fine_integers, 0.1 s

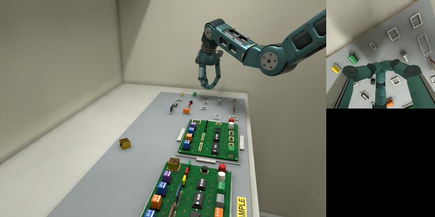R 384 -476 80, -6 1 -100, -25 97 2, 2, tips 0 -7 151, 11 7 153, -7 4 150. Base. Camera 560 524 388, 1 -92 -38, -100 -1 0
38372,-47611,7995,3860,-30569,-265,197,0,-719,15109,1138,657,15270,-652,376,15039,0,0,0

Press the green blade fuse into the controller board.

39260,-42088,8789,3851,-30540,-354,0,0,-152,14825,-362,-93,14370,292,-20,14490,-3,1,-2
